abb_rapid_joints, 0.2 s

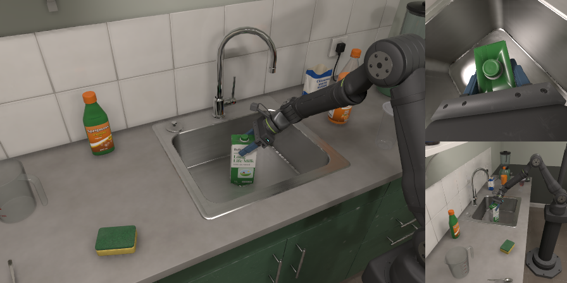R joints 88 44 87 65 45 -109, 186 -624 -10, 65 -32 -69, -44 -90 0, 59. Camera 676 162 732, -34 -71 -62, -90 43 0
MoveAbsJ [87.8,44.5,86.8,65.1,44.5,-109.2], vmax, fine, tool0;
g_MoveTo 59.2;

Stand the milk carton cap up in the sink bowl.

MoveAbsJ [87.8,44.5,86.9,65.0,44.5,-109.1], vmax, fine, tool0;
g_MoveTo 50.9;
